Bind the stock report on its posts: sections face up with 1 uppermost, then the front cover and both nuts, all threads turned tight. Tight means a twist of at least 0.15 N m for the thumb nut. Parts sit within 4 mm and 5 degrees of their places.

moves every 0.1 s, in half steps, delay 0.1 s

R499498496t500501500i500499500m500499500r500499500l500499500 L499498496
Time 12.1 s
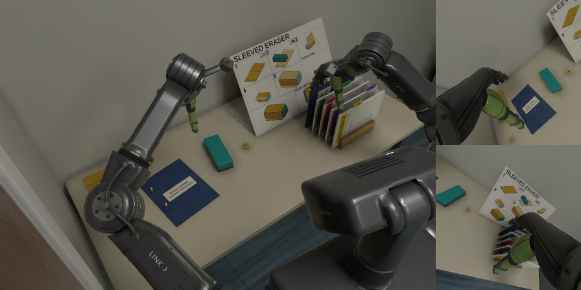C546 R568668456500600500455500589096t515488623i521606624m504606625r487607622l472604602e634668416 L470656427499600500546500411096t515512623i521394624m504394625r487393622l472396602e447638344

Rt500512501i500488501m500488500r500488500l500491505 L499486496
Rt500511501i500487501l500492504 L499466496
Rt500514501i500487501m500488500r500489500 L500454498
Rt500513500i500488500m500488500r500488500l501490503 L500454498
Rt500513500i500489500m500488500r500488500l500487502 L501460496
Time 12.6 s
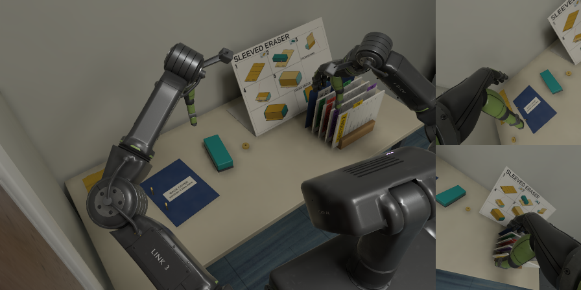C546 R568668456500600500454500589070t515504625i521589626m504591625r488591622l473592608e634668416 L470648428499600500546500411096t515512623i521394624m504394625r487393622l472396602e450633344

Rt500512500i500490500m500488500r500488500l500487501 L501468496
Rt500511500i500489500m500488500r500488500 L499478496
Rt500510500i500488500m500488500r500488500l500492499
Rt500509500i500487500m500488500r500488500l500489500
Rt500509500i500487500m500488500r500488500l500489500
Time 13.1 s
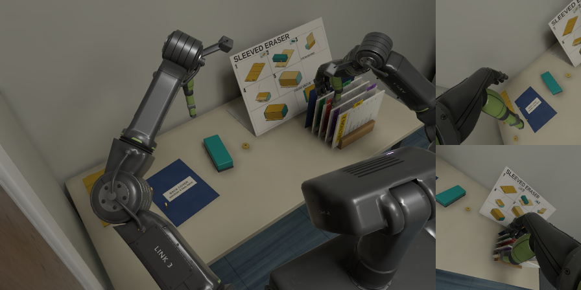C546 R568668456500600500454500589035t515521625i521570626m504571626r488572622l473573609e634668416 L470643427499600500546500411096t515512623i521394624m504394625r487393622l472396602e451631345

R500496498t500510500i500494500m500489500r500489500l500490500
Rt500509500i500494500m500494500r500494500l500495500
Rt500504500m500497500r500497500l500496500 L497498497
Rt500500499 L497496495
Rt501506498i500496498m500497499l500499500
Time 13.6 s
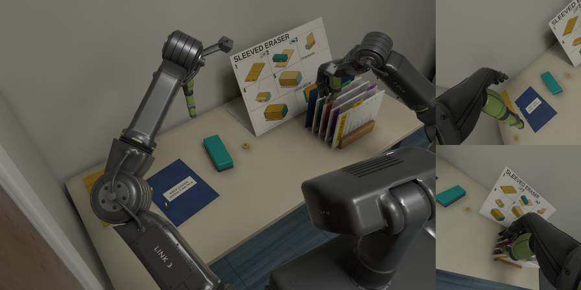C546 R568668456500600500454500589015t515531624i521561626m504561626r488562622l472563609e634668416 L470643427499600500546500411096t515512623i521394624m504394625r487393622l472396602e451631345

Rt500502500i500500499m500499500
Ri500501500
Rm500501500 L499498496
B500499501
B500494505
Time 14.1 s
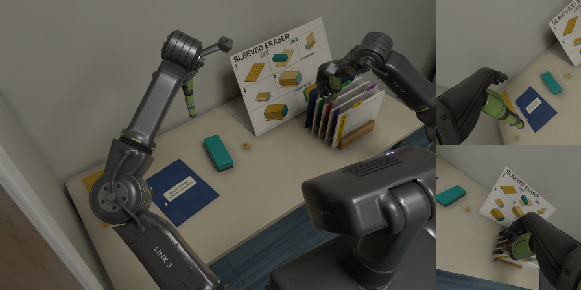C546 R567668456500600500454500589013t515533624i521561625m504561625r488562622l472563609e634668416 L470643427499600500546500411096t515512623i521394624m504394625r487393622l472396602e451631344

B500484514
B500472524
B500462532
B500454538
B501448543
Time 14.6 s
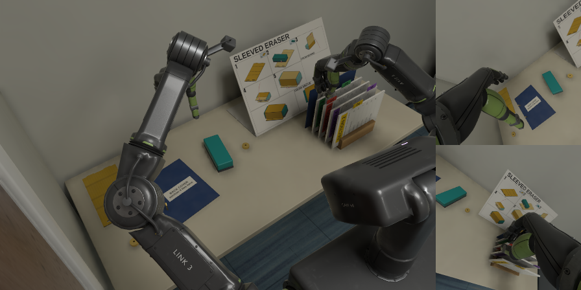C546 R568668464500600500446500584013t515533624i521561625m504561625r488562622l472563609e638668431 L473643426500600500554500416096t515512623i521394624m504394625r487393622l472396602e463631342

B501445547
B501444548
B501444547
B501446545
B501451542
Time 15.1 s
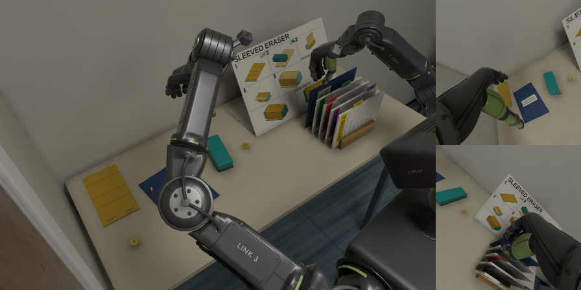C546 R567668478500600500433500574013t515533624i521561625m504561625r488562622l472563609e641668454 L480643425499600499567500426096t515512623i521394624m504394625r487393622l472396602e480631340

B501458536
B501467528
B500477519
B500488510
hold
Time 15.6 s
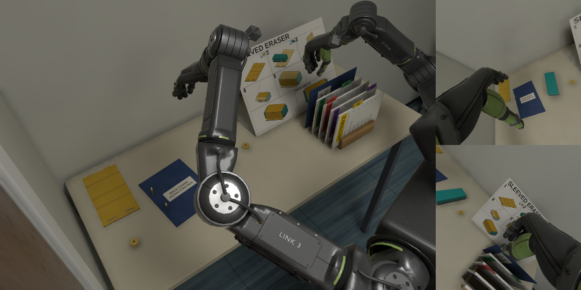C546 R564668488500600500425500566013t515533624i521561625m504561625r488562622l472563609e640667475 L484643426500600499575500434096t515512623i521394624m504394625r487393622l472396602e496631341

hold
hold
hold
hold
hold
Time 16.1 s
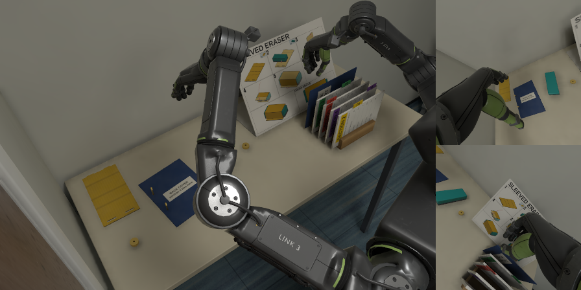C546 R564668487500600500425500567013t515533624i521561625m504561625r488562622l472563609e641668474 L483643425500600499575500434096t515512623i521394624m504394625r487393622l472396602e496631341

hold
hold
hold
R504496499
R511492504504500501500e514488499
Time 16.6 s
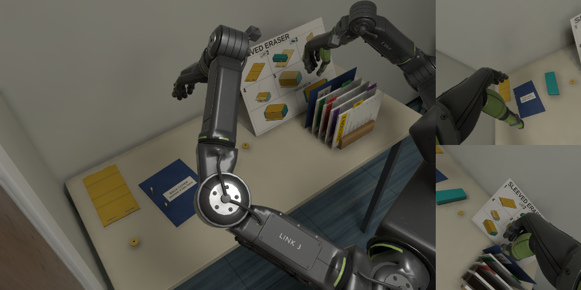C546 R564668487500600500425500566013t515533624i521561625m504561625r488562622l472563609e641668474 L483643425500600499575500434096t515512623i521394624m504394625r487393622l472396602e496631341

R520488508506502501500e533480499
R531484511509504502500e546476496
R545482516509506504500e561472490 Le500500502
R555484518509506504500e578470482
R566492518505508505500e586474474
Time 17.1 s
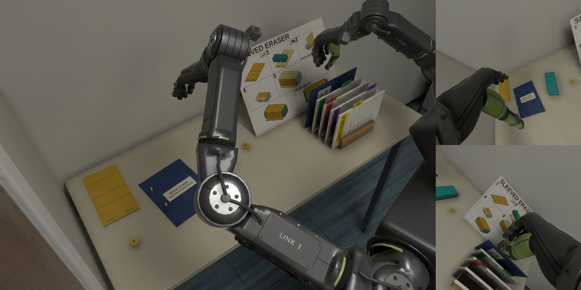C546 R574664492498600508428493569013t515533624i521561625m504561625r488562622l472563609e656661472 L484643425500600499575500434096t515512623i521394624m504394625r487393622l472396602e496631341

R572496518502510510500e592478464
R577504515499510513500e595496458
R578512509495510515500e593508450
R573520504490510519500
R565526497487510522500
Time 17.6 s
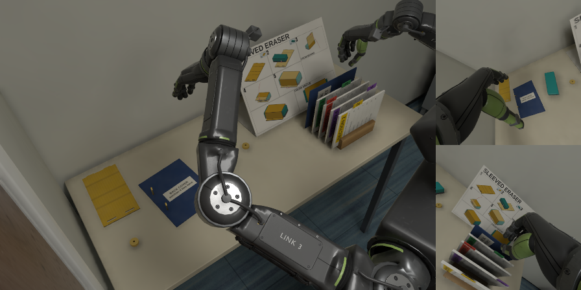C546 R594667496486599506436486576013t515533624i521561625m504561625r488562622l472563609e681660460 L484643425500600499575500434096t515512623i521394624m504394625r487393622l472396602e496631341

R555530491487508522500e566536446 Le500502502
R542528488487506522500e552546451
R531526485485506524500e545548455
R523524484488504519500e529538465
R514514489493502512500
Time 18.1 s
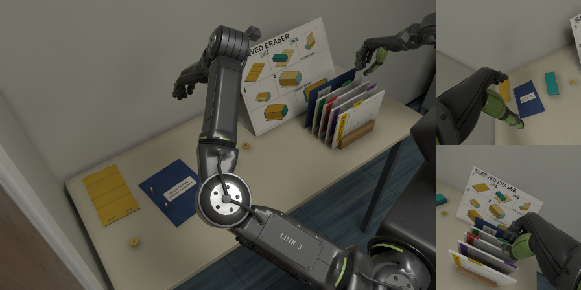C546 R604675493466594495444484581013t515533624i521561625m504561625r488562622l472563609e695670447 L484643425500600499575500434096t515512623i521394624m504394625r487393622l472396602e496631341

R504506493496500507500
hold
hold
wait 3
R501496496
R501494494
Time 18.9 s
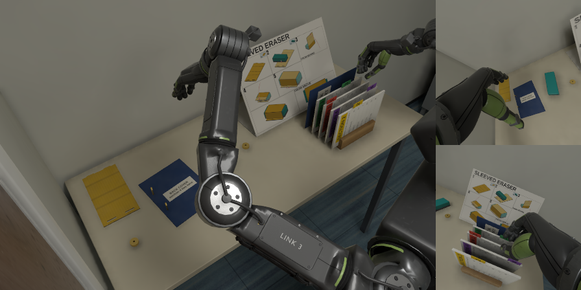C546 R605676493463593493445484582013t515533624i521561625m504561625r488562622l472563609e696672446 L484643425500600499575500434096t515512623i521394624m504394625r487393622l472396602e496631341

hold
hold
R501516498
R501534498500502500500
R501542498
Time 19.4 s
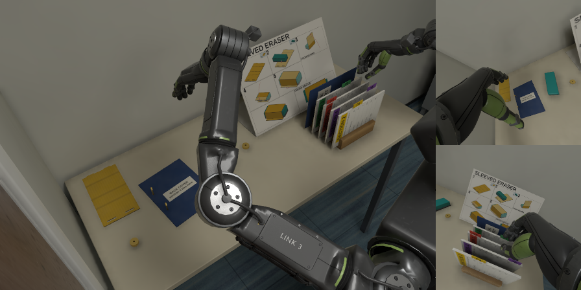C546 R605678492463593493445484582013t515533624i521561625m504561625r488562622l472563609e697672444 L484643425500600499575500434096t515512623i521394624m504394625r487393622l472396602e496631341

R499538496
R499532496
R501526498
R501514498
R499502496502500500500
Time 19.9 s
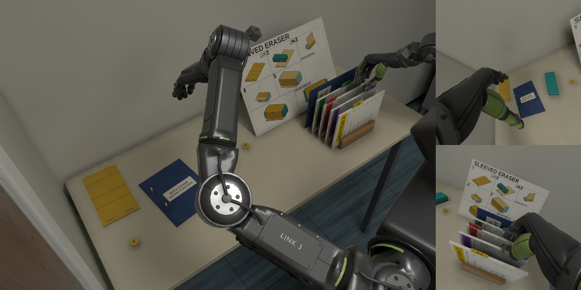C546 R605688492463593493445484582013t515533624i521561625m504561625r488562622l472563609e699673441 L484643425500600499575500434096t515512623i521394624m504394625r487393622l472396602e496631341

hold
hold
R505508497
R509520496502502501500e505514487
R509524496
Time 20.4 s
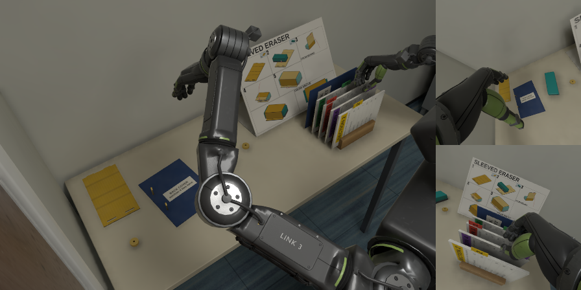C546 R606690492464593494445484582013t515533624i521561625m504561625r488562622l472563609e700675440 L484643425500600499575500434096t515512623i521394624m504394625r487393622l472396602e496631341

R505524497
R503528495
R501526496
R500522498
R500516498
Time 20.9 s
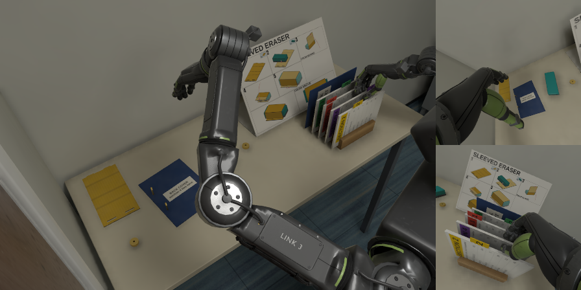C546 R607697492463593495446483582013t515533624i521561625m504561625r488561622l472563609e702676437 L484643425500600499575500434096t515512623i521394624m504394625r487393622l472396602e496631341

R500508498
hold
hold
Rt499503500i500495500m500496500r500494500l500495500
Rt499504500
Ri500494500m500496500r500494500l500494500
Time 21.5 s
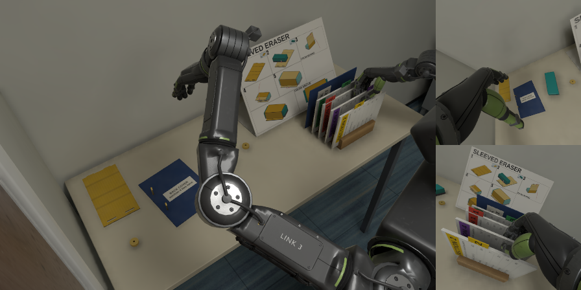C546 R606699492463593495446483582007t515536624i521559626m504559625r487559622l472561609e702676437 L484643425500600499575500434096t515512623i521394624m504394625r487393622l472396602e496631342

Rt500504500i500494500m500495500r500494499l500494500
Rt500499500i500499499l500495500
Ri500500499m500495500r500499499
Rt501507498i500495499m500500499r500499500l501496500
Rt502517494i499490497m500499498r500499500l501499500
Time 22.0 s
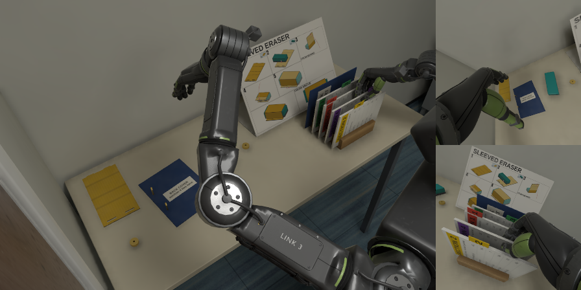C546 R606699492463593495446483582004t515535625i521555625m504553626r487554622l472554610e702676437 L484643425500600499575500434096t515512623i521394624m504394625r487393622l472396602e496631342

Rt502525490i499486495m500497497r501497499l501498499
Rt502525490m500496498r501496498
hold
hold
Rr500497499
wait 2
R500490498
R500482498
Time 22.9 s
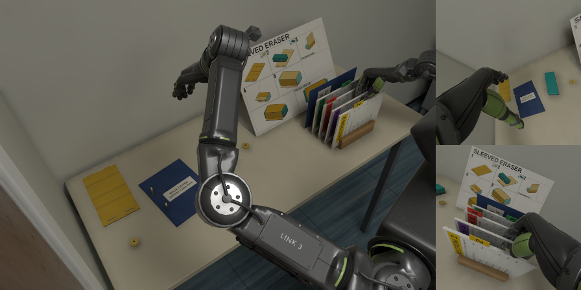C546 R606699492463593495446483582001t515538624i522553626m504554625r487553622l472553609e702676437 L484643425500600499575500434096t515512623i521394624m504394625r487393622l472396602e496631341

R501470498
R501462496
R499454496e491502512
R500448498
R500440498
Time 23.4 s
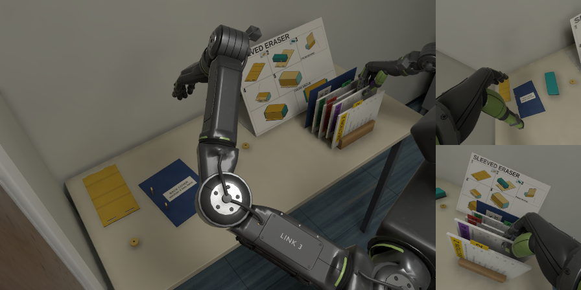C546 R607692492463593495446483582001t515538624i522553626m504554624r487553622l472553609e701676438 L484643425500600499575500434096t515512623i521394624m504394625r487393622l472396602e496631341

R500432498i498485494r501497499l500499500
R499416496
R501400496
R499390496
R493388496498502499500
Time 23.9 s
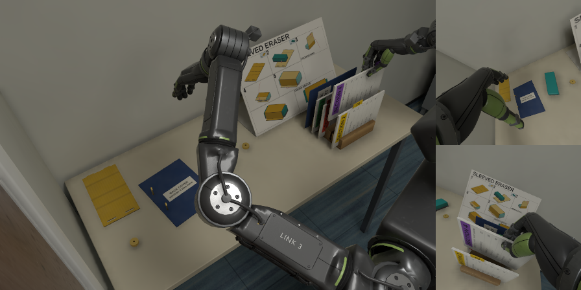C546 R607669492463593495446483582001t516538624i522554626m504553624r488552622l473552609e694669448 L484643425500600499575500434096t515512623i521394624m504394625r487393622l472396602e496631341

R469400489488504501500
R440416479478506503500
R418438472470508503500
R405454469464512502500
R398470466461512501500e422440536
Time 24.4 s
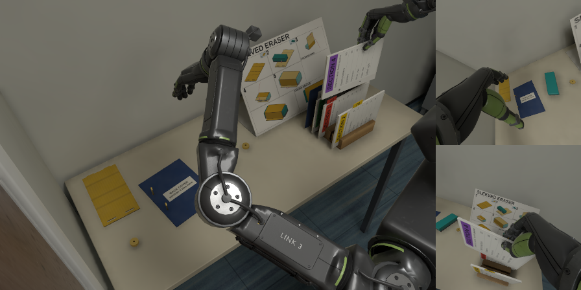C546 R592646487461590480451498587001t516538624i522554626m504553624r488552622l473552609e676653463 L484643425500600499575500434096t515512623i521394624m504394625r487393622l472396602e496631341

R396482467461512501500e424444528
R396490467459514501500
R395502465459514501500
R397514464461514501500t501523491i498484493m501498500l500499500
R397524464461516499500
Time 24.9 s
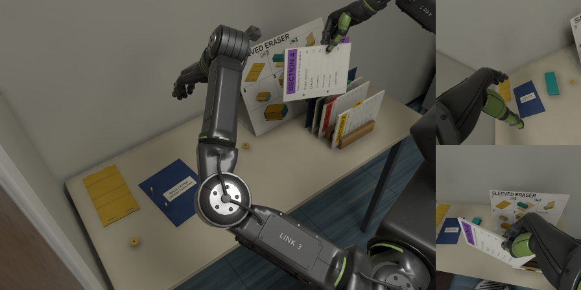C546 R563644477457577453462532587001t516538624i522554626m504553624r488552622l473552609e654642469 L484643425500600499575500434096t515512623i521394624m504394625r487393622l472396602e496631341

R400532466461516499500
R404538465463516498500e430494508
R407544462465518498500e433498505
R409548461467518499500
R411552461469518499500
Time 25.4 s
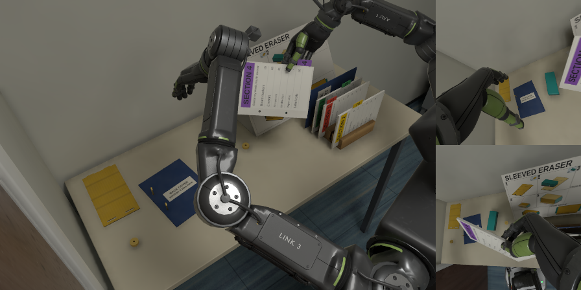C546 R535654467450558436476561575001t516537625i524552626m505553625r488552622l473551609e635641471 L484643425500600499575500434096t515512623i521394624m504394625r487393622l472396602e496631341

R413556461471520499500
R415558460473522500500
R416560458473522500500
R418562457475522500500
R420562457480524501500e440518489
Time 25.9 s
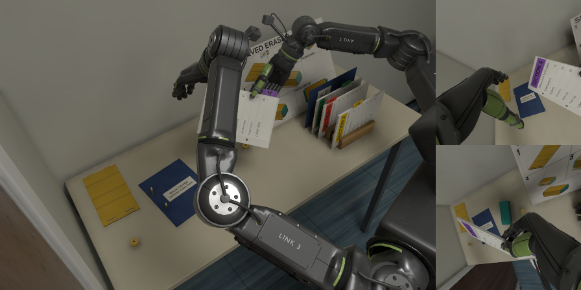C546 R511670457438541433489580559001t516537625i524552626m505553625r488552622l473551609e617647471 L483643425500600499575500434096t515512623i521394624m504394625r487393622l472396602e496631341

R422562454482524500500
R423562452482526500500
R425566452484528502500
R425562452486528503500
R430558453488526503500
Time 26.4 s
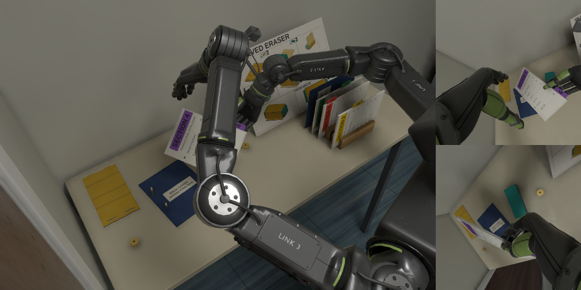C546 R488688445423530444502589546001t515537625i524552626m505553625r488552622l473551609e599653465 L483643425500600499575500434096t515512623i521394624m504394625r487393622l472396602e496631341

R436556455492524502500
R443548460494522501500
R450540462496522501500
R458534469497518503500
R467530473499514502500
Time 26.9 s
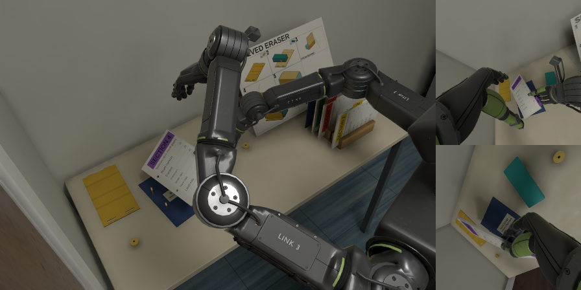C546 R471702434412526460510592538001t515536625i524552626m505553625r488552622l473551609e583657455 L483643425500600499575500434096t515512623i521394624m504394625r487393622l472396602e496631341

R479528482499512502500t502525489i496485493l500499500e472510476
R490524490e482506484
R497514497e488506491
Re495506497
hold
